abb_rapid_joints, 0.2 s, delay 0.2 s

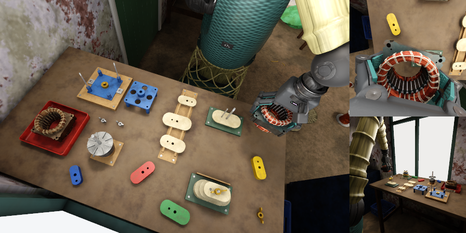R joints 153 -9 43 92 -14 -63 59, 619 213 177, 0 -1 -100, -16 -99 1, 101. Torso joints 406. Camera 983 -4 642, -43 -11 -89, -40 91 9
MoveAbsJ [153.4,-9.0,43.4,92.5,-13.6,-62.9,58.6], vmax, fine, tool0;
g_MoveTo 100.8;
Set_torso [406.1];

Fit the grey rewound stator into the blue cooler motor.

MoveAbsJ [153.6,-8.8,43.5,92.5,-13.5,-63.2,58.5], vmax, fine, tool0;
g_MoveTo 91.0;
